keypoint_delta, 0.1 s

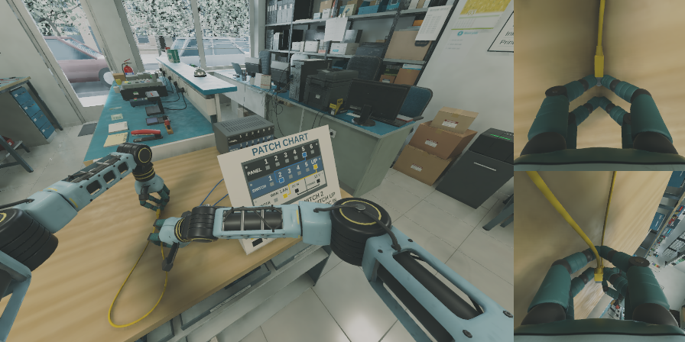R -278 466 298, -74 62 26, -66 -74 -11, 0, tips 19 -4 129, 19 5 130, -19 10 130, -19 -13 131. L -367 498 454, 0 100 0, -96 0 -28, 1, tips 19 8 129, 19 -9 130, -19 -5 130, -19 5 130. Base. Camera 1352, 0 60 80, 100 0 0

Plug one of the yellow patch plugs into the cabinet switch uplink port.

R510492491504506501504507501t500528479i500459461m500457461r500546461 L501491495504501502495501500t500479488i500534477m500531477r500469477 B500500500
